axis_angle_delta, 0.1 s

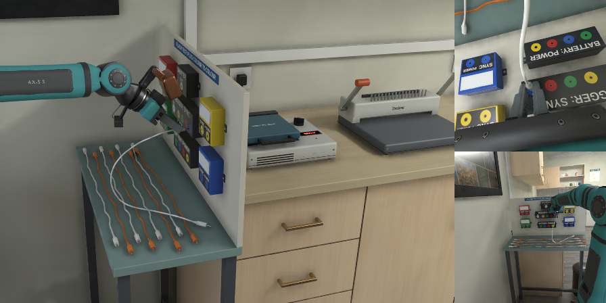R 631 -206 221, 66 -38 -64, 50 87 -1, 10. Base. Camera -421 -1255 797, 71 58 -40, 65 -76 3

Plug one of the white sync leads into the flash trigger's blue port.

position: 0.8 -0.4 0.0; rotation: -0.45 -0.89 0.10 0.1; gripper: 0.0
base: 0.0 0.0 0.0
